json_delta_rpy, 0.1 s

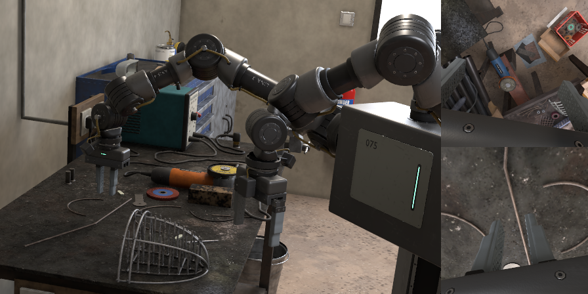R 496 -657 82, 1 0 -100, 61 -79 0, 26. L 455 -42 197, 0 0 -100, 0 100 0, 110. Camera 1280 993 728, -55 -79 -27, -83 55 8

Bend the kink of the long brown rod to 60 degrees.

{"right": {"position": {"x": 0.0, "y": 0.0, "z": -7.4}, "rotation": {"roll": 0.0, "pitch": 0.0, "yaw": 0.5}}}
